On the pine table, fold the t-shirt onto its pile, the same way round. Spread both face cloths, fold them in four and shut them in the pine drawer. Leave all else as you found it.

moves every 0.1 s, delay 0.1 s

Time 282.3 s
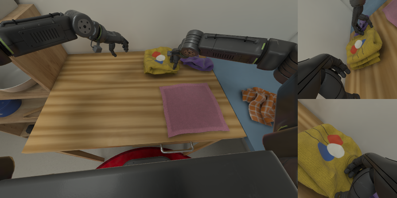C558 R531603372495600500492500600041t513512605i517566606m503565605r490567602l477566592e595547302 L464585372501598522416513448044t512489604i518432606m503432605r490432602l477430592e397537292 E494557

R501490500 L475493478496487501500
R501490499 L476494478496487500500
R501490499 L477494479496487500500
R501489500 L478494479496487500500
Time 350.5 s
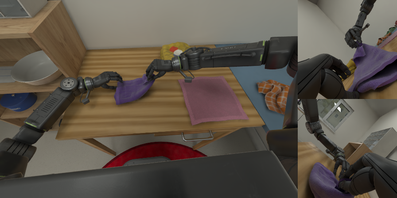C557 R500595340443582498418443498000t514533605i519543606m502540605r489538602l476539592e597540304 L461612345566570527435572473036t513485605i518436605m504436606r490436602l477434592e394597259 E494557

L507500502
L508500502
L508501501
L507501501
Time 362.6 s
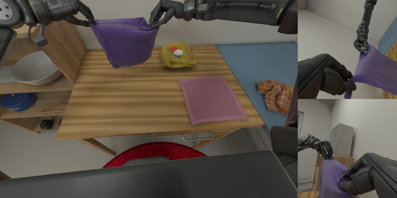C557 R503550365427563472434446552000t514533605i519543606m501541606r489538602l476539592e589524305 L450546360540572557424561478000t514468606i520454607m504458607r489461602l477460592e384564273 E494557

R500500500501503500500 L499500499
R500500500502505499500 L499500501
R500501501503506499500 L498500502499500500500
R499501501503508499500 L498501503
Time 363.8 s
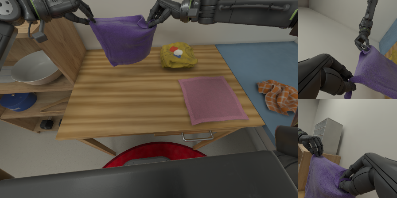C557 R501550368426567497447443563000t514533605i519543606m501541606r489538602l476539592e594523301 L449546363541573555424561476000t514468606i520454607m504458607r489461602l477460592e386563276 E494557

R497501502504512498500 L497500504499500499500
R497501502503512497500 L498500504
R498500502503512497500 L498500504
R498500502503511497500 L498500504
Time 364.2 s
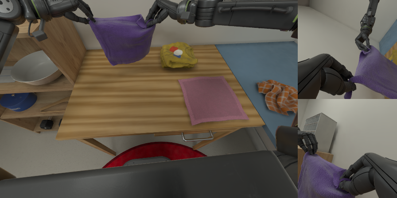C557 R500550370427568508454442567000t514533605i519543606m501542606r489538602l476539592e595523300 L448546365542573554425561476000t514468606i520454607m504458607r489462602l477460592e387563277 E494557

R498500502503511497500 L498500503
R497501502503511497500 L498500503499499500500
R497500503503512497500 L498501504
R497501503502512497500 L498501504
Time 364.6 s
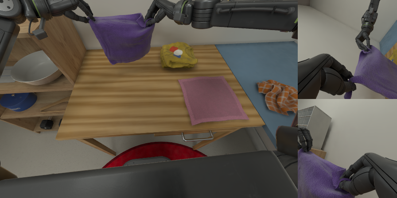C557 R499550372432570521461441571000t514533605i519543606m501542606r489538602l476539592e595523300 L447546366542573554425561475000t514468606i520454607m504458607r489461602l477460592e387563278 E494557

R498500503502511497500 L498501504
R498500502502511497500 L498501503
R498500502502511496500 L498500503500499500500
R497501502502512496500 L498500503
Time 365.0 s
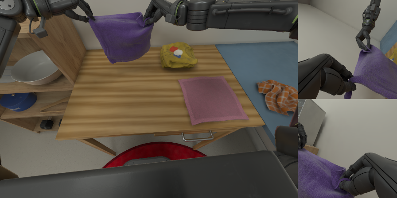C557 R498550373438572531469441574000t514533605i519543606m501542606r489538602l476539592e594523301 L447546368542573554425561475000t514468606i520454607m504458607r489461602l477460592e388563279 E494557

R497501502502512496500 L498501503
R497501503501512497500 L498501503500499500500
R497501502501512497500 L498501504
R498501502501512497500 L498501504500499500500
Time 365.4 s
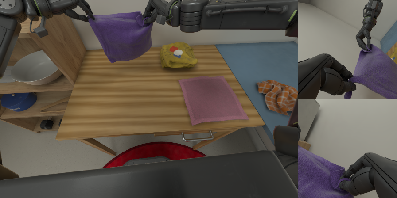C557 R497550375445574540476440577000t514533605i519543606m501542606r489538602l476539592e591521302 L446547370541573554425561474000t514468606i520454607m504458607r489461602l477460592e389563280 E494557

R498501502501512496500 L498501503
R498501502501512496500 L498501503500499500500
R498502503501512496500 L498501503
R498502503501512496500 L498501503500499500500
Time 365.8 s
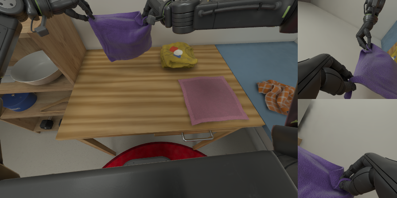C557 R496551376454575548484441579000t514533605i519543606m501542606r489538602l476539592e587519304 L445547371541573554426561473000t514468606i520454607m504458607r489461602l477460592e390563280 E494557

R498501503501512496500 L498501503501499500500
R498501503500512496500e479488504 L498501502501498500500
R498501502500511496500 L498501502
R498501502500510496500 L498501502
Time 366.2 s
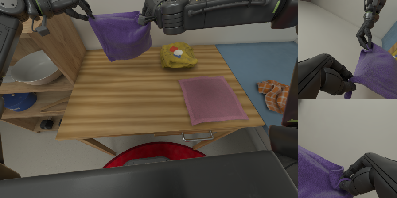C557 R496551378464577554493441580000t514533605i519543606m501542606r489538602l476539592e581517306 L445547373541573555426562472000t514468606i520454607m504458607r489461602l477460592e390563281 E494557

R499502501500509496500 L499501502500499501500
R500502501500508497500 L499501502
R501501501500506498500
hold
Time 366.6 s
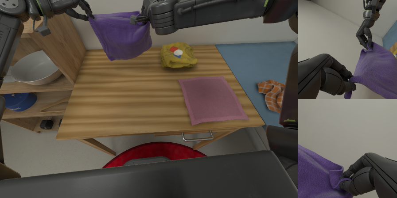C557 R495551379472578556498441581000t514533605i519543606m501542607r489538602l476539592e576514307 L444548374540573555426562472000t514468606i520454607m504458607r489461602l477460592e391563281 E494557

hold
hold
hold
hold
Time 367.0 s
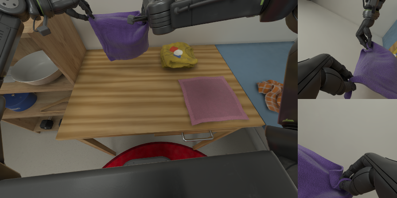C557 R495551379475578557500441581000t514533605i519543606m501542607r489538602l476539592e575514307 L444548374540573555426561471000t514468606i520454607m504458607r489461602l477460592e391563281 E494557

hold
hold
hold
hold
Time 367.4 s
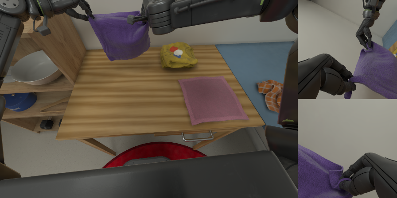C557 R495551379475578557501441581000t514533605i519543606m501542607r489538602l476539592e574514307 L444548374540573555426561471000t514468606i520454607m504458607r489461602l477460592e391563281 E494557

hold
hold
hold
hold
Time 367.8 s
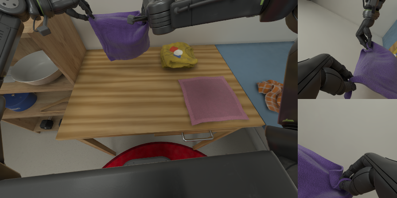C557 R495551379475578557501441581000t514533605i519543606m501542607r489538602l476539592e574514307 L444548374540573555426561471000t514468606i520454607m504458607r489461602l477460592e391563281 E494557

hold
R501503500 L500502499
R500505501 L500505501
R500509502 L500509502
R499512502 L501513503
R499516503e494506505 L501517503501499500500
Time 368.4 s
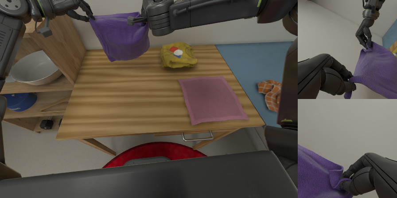C557 R495553380475578557501441581000t514533605i519543606m501542607r489538602l476539592e574515307 L444549375539573555426561471000t514468606i520454607m504458607r489461602l477460592e391564282 E494557

R499519503e493506505 L501521504
R500520503e494509506 L501522503
R500521502e495510506 L501523502
R500522500 L501523500
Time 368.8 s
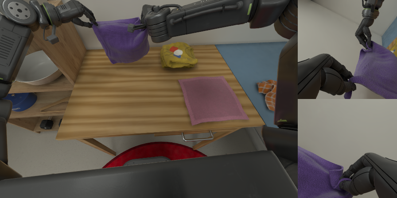C557 R494559381476578557500441581000t514533605i519543606m501542607r489538602l476539592e573517309 L444556376539573556427562471000t514468606i520454607m504458607r489461602l477460592e391567281 E494557

R501521499 L501523499
R501522497 L501523497
R501521496 L501523495499499500500e498508494
R501522494500499500500 L501523493e496507492
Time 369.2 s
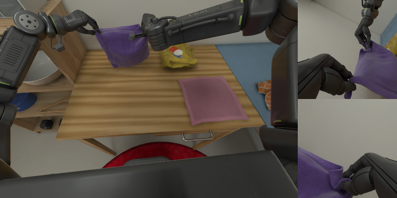C557 R494565381476578557500441581000t514533605i519543606m501542607r489538602l476539592e572521311 L444562376539573556427562471000t514468606i520454607m504458607r489461602l477460592e392571280 E494557

R502522493 L502523492499498499500e495507490
R502522492500498500500 L501523491
R502522491500498500500 L502523490499498499500
R502521491500498500500 L502523490499498499500
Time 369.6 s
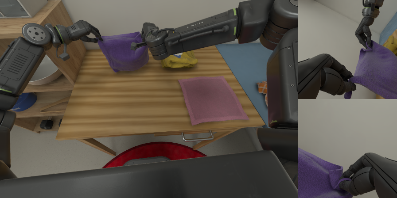C557 R494573379475578557499441581000t514533605i519543606m501542607r489538602l476539592e572525312 L445571374539573556428562469000t514468606i520454607m504458607r489462602l477460592e390574276 E494557

R502521490500498500500e502508502 L502521489499498499500
R502520490500498500500 L501521489499498500500
R502520490500498499500 L501521488498498500500
R502518490500498499500 L502520488498498499500
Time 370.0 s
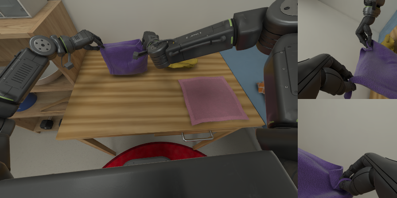C557 R494579376473578556497441581000t514533605i519543606m501542607r489538602l476539592e573528313 L445577371538573557429562467000t514468606i520454607m504458607r489462602l477460592e388577272 E494557

R503518489500498499500 L502520488498497499500
R503518488500497499500 L502519487498497499500
R502518487500497499500 L502519485498497499500
R502518486499497499500e500506501 L502519484498498499500
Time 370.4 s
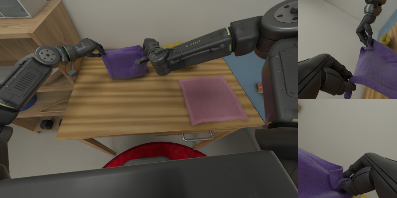C557 R495585373473578556494441580000t514533605i519543606m501542607r489538602l476539592e574532314 L445584367537574556431562463000t514468606i520454607m504458607r489462602l477460592e387579268 E494557

R502518485499497498500e502503500 L502519484498497499500
R502517485e502502500 L502518484498497499500
R502517485499497498500 L502518483498497499500
R503516485499497498500 L502517482497497499500
